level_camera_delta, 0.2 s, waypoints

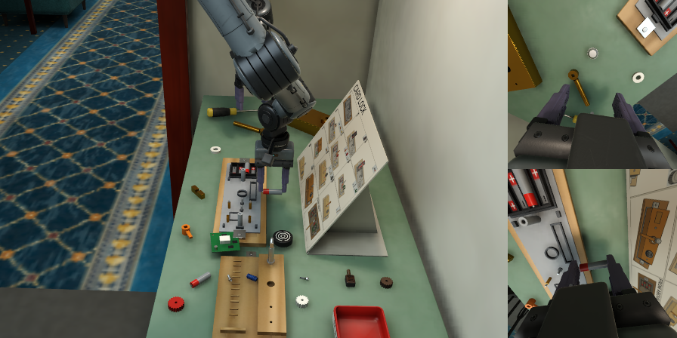R 65 784 1134, 0 100 0, 100 0 -4, 49. L 11 717 1483, 0 100 0, -88 0 -48, 77. Base. Camera 849, 1 54 84, 100 -2 0

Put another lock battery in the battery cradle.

R491496527500536500491 L500500500
